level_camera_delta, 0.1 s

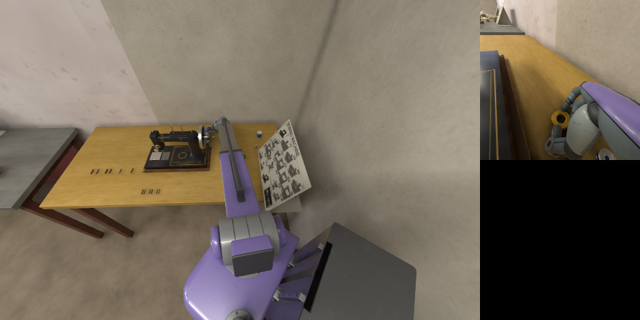R -264 872 847, -39 85 -36, -67 1 74, 11, tips 17 25 104, 18 68 104, 6 34 83, -8 30 75, -17 31 66. Base. Head -55 52. Camera 1669, 0 79 61, 100 0 0

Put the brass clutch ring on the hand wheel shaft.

R500500499500500500489t501508497i501493498m500498496r500499497l501500497 B500500500
